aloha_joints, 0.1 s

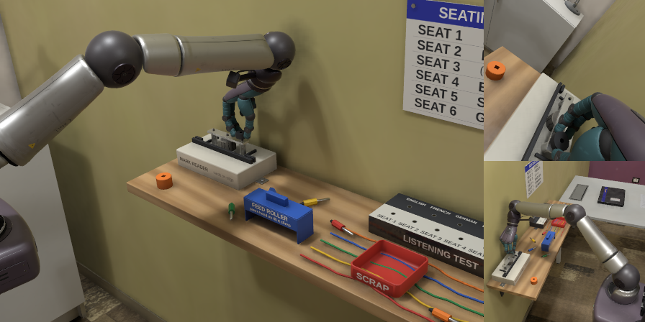R joints 20 60 22 43 17 88 -105, 666 -20 102, 0 0 -100, -10 100 0, 18, tips 14 30 124, 24 63 126, 6 63 125, -10 43 56, -22 42 51. Torso joints 645. Base. Camera -115 -1101 701, 52 72 -45, 79 -61 -8
[0.343, 1.052, 0.378, 0.742, 0.301, 1.530, -1.827, 0.19, 0.014, 0.030, 0.124, 0.024, 0.063, 0.126, 0.006, 0.063, 0.125, -0.010, 0.043, 0.056, -0.022, 0.042, 0.051, 0.645, 0.000, 0.000, 0.000]

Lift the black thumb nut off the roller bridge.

[0.342, 1.043, 0.380, 0.731, 0.301, 1.547, -1.817, 0.03, 0.015, 0.045, 0.119, 0.023, 0.056, 0.124, 0.006, 0.057, 0.123, -0.010, 0.044, 0.056, -0.021, 0.042, 0.051, 0.645, 0.000, 0.000, 0.000]
